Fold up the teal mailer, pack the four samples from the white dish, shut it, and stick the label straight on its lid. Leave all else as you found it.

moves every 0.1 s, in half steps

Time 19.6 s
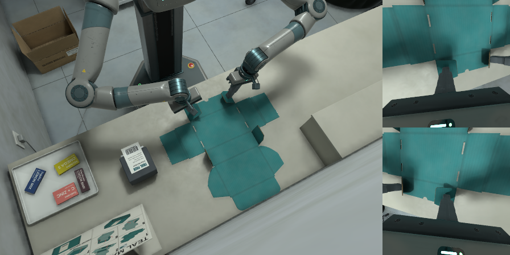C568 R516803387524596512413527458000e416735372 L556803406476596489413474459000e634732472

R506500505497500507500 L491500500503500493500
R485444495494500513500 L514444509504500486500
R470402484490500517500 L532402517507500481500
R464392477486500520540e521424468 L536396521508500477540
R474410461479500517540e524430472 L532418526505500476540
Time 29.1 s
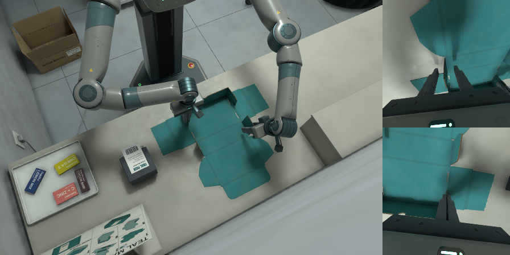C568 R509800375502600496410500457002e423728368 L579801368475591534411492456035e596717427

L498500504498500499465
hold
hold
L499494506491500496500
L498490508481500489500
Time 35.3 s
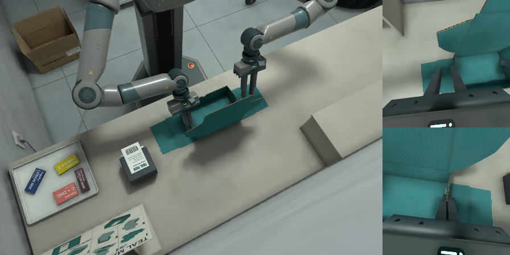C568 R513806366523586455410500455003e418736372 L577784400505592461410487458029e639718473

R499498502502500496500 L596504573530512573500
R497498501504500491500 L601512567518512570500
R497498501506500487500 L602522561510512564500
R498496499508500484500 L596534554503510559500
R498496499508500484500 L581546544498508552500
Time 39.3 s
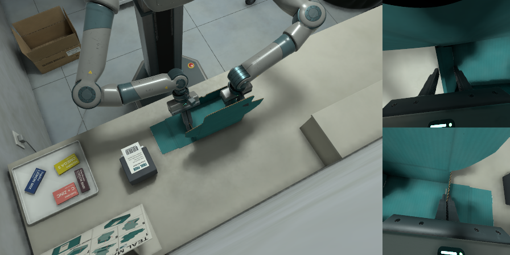C568 R513806366523586455410500455003e418737373 L563805397509599504411510456047e620712444

hold
hold
hold
hold
L497502501
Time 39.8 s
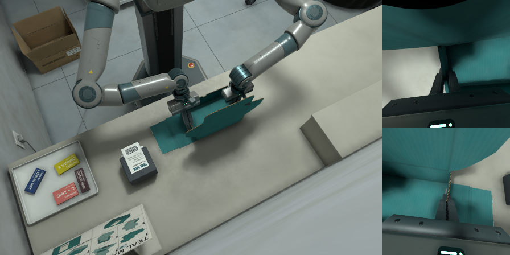C568 R514806366523586455410500455003e418737373 L564805397509600504411509456014e621712445

L497498501
L497504501
R497516501502500501528 L496512500
L496520500501500503500
R497510501 L497526501497500507492
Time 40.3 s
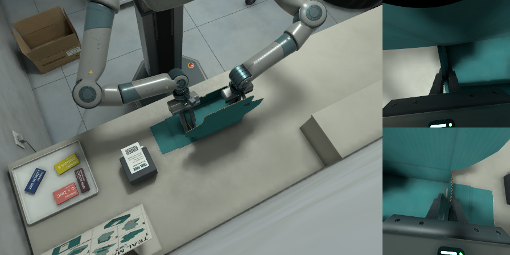C568 R514807366523586455411500455030e418738373 L564805397507600503411508456013e621712445

R489484508511500505500e502476490 L497528501495500511500
R482450520523500513500e504450478 L499530502495500511496
R479412521537500520500e510420465 L503528504
R481390518547500522500e517408464 L506518507
R489396515550498516500e505418471 L518506513
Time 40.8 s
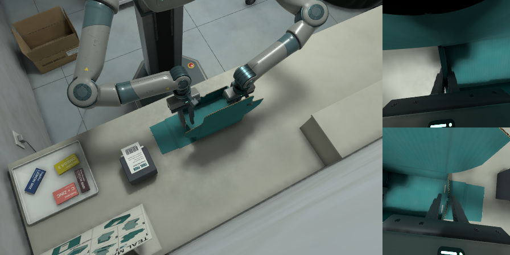C568 R510794369513596474410500456031e419727368 L563808397500600500410500456009e624715450

R494416513548498507500e491436482 L536500521
R495442511542498495500e471464495 L556500532
R497460507537498486500 L566500537
R497474505533496480500 L572500540499500502500e546488559
R496484503531496477470 L574500539e545486560
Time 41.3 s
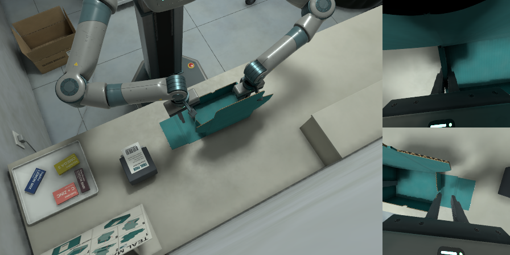C568 R509784370519598503412518456031e413719367 L575808403500600500410500456009e632713458

R496496500528498473500 L576500540498500504500e546486568
R492508498526498472500 L576498540497500505500
R488520497523500469500 L576498540496500509500
R486528496521500465500 L574498539494500513500
R486536496518500462500 L571496537494500513500
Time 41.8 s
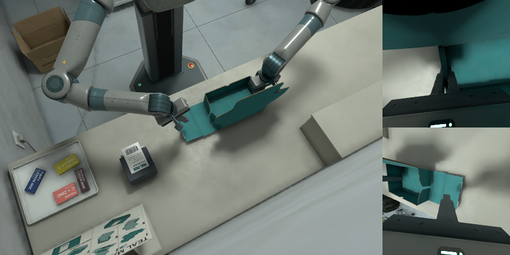C568 R508787369539590520420544460000e399723373 L591808411495600497410494456009e642711475

R488542497517500464500 L565496535494500513500
R496558500516500466500 L552496526495500511500
R507574503516502466500 L535498519496500509500
R524584511514502471500 L517498510497500507500
R541578521511502476500 L506498505497500505500
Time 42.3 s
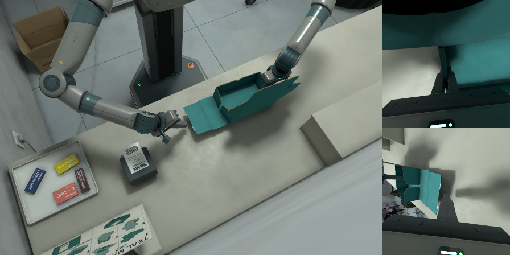C568 R509800370559575530433567467000e390735381 L600807415488599494411486457009e647710489

R562556533508500484500
R579532543
R594512548e569528484
R598502550 L499498502499500502500
R574498539
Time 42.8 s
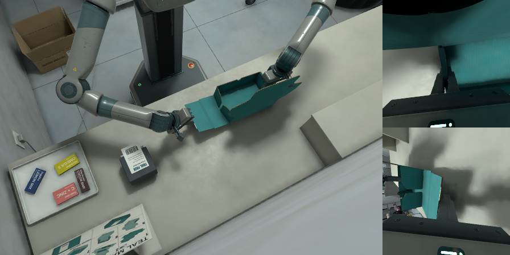C568 R526806378563570532437571469000e401744381 L601807415487599494411485457009e647710490

hold
R512496508
hold
hold
hold
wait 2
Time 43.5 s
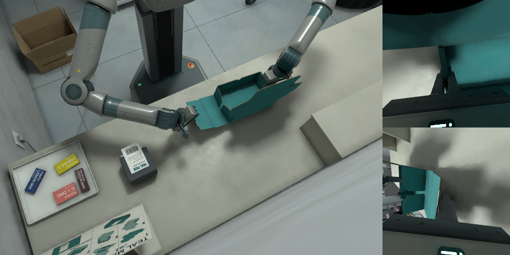C568 R530806380563571532437571469000e405745380 L601807415486599493411484457009e647710490

R499500502 L498498499
hold
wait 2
R512478508500500496500 L497502501506500487500e489492462
R526460514502500492540 L497504501511500476500
R541452521505500489540 L497510501513500473500
